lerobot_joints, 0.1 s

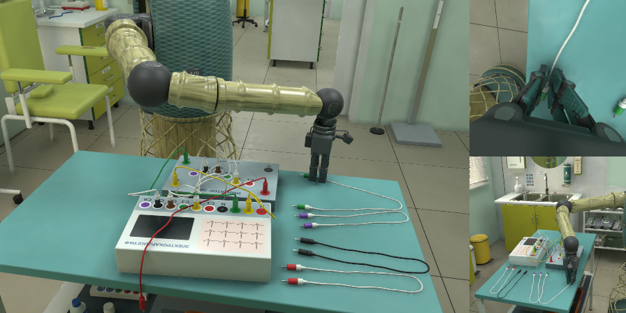R joints 89 -1 81 88 89 81 32, 628 301 18, 0 0 -100, 85 -53 0, 12. Torso joints 590. Camera 1601 -225 664, -85 23 -48, 25 97 2
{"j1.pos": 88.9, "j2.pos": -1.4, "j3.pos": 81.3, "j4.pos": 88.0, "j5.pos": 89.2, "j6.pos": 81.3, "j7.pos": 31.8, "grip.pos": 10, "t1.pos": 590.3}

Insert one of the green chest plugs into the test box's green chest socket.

{"j1.pos": 89.5, "j2.pos": -1.3, "j3.pos": 81.6, "j4.pos": 88.4, "j5.pos": 89.5, "j6.pos": 81.6, "j7.pos": 32.3, "grip.pos": 0, "t1.pos": 590.3}
